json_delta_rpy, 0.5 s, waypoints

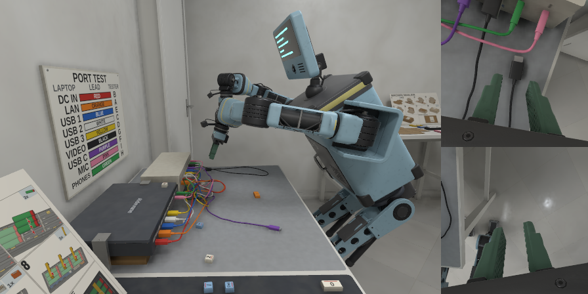R 511 -261 207, 3 2 -100, 35 -94 0, 23. L 581 -58 75, 35 5 -94, 11 -99 -1, 30. Base. Camera 513 1049 398, 2 -97 -25, -100 -2 -3

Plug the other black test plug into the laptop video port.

{"right": {"position": {"x": -0.1, "y": 0.2, "z": 0.4}}, "left": {"position": {"x": 19.3, "y": -1.0, "z": -60.8}, "rotation": {"roll": -0.6, "pitch": 0.2, "yaw": 2.4}}, "base": {"forward": 0.1, "left": 0.0, "turn_left": 0.0}}
